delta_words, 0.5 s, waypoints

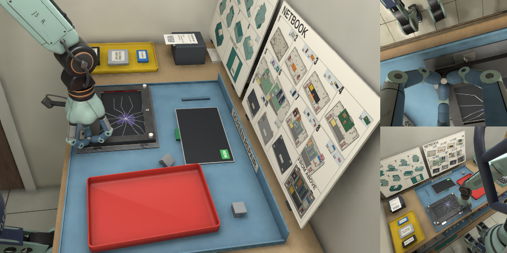R -223 640 689, 1 100 1, 57 -1 82, 9, tips 0 -13 131, 13 7 132, -9 5 132. Base. Camera 662, 4 64 77, 100 -6 0

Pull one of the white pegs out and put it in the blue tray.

R up 4 tipaway 0 open 6t500524478i469483464m529483463
